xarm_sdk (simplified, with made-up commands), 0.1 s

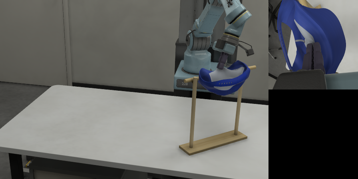R 714 139 328, 33 -25 -91, -85 -49 -17, 2. Base. Camera 2261 165 829, -90 -21 -37, -23 97 0
arm.set_servo_cartesian([713.7, 139.0, 328.4, -169.4, -21.8, -63.9])
arm.set_gripper_position(18)
base.move(0.0, 0.0, 0.0)

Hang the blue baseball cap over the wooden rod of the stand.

arm.set_servo_cartesian([713.7, 139.0, 320.1, -169.4, -21.8, -64.0])
arm.set_gripper_position(0)
base.move(-0.1, -0.3, 0.0)
